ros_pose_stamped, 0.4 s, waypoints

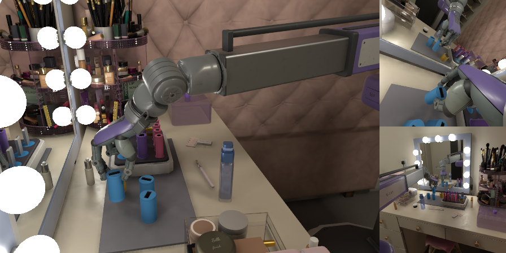R 893 185 105, 0 0 -100, 93 -36 0, 26, tips 15 26 122, 24 67 122, 6 65 123, -8 28 69, -16 30 59. Camera 816 745 447, -13 -91 -40, -99 14 0
pose: {position: {x: 0.8934, y: 0.1854, z: 0.1055}, orientation: {x: 0.824, y: 0.566, z: 0.000, w: 0.002}}
gripper: {position: 0.0258}
thumb: {thumb_x: 0.0153, thumb_y: 0.0255, thumb_z: 0.1217}
index: {index_x: 0.0243, index_y: 0.0672, index_z: 0.1225}
middle: {middle_x: 0.0061, middle_y: 0.0655, middle_z: 0.1230}
ring: {ring_x: -0.0080, ring_y: 0.0284, ring_z: 0.0687}
little: {little_x: -0.0161, little_y: 0.0300, little_z: 0.0592}

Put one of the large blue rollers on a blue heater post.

pose: {position: {x: 0.8930, y: 0.1225, z: 0.1346}, orientation: {x: 0.721, y: 0.692, z: 0.001, w: -0.001}}
gripper: {position: 0.0104}
thumb: {thumb_x: 0.0174, thumb_y: 0.0496, thumb_z: 0.1137}
index: {index_x: 0.0222, index_y: 0.0567, index_z: 0.1205}
middle: {middle_x: 0.0057, middle_y: 0.0530, middle_z: 0.1180}
ring: {ring_x: -0.0080, ring_y: 0.0279, ring_z: 0.0647}
little: {little_x: -0.0164, little_y: 0.0311, little_z: 0.0576}
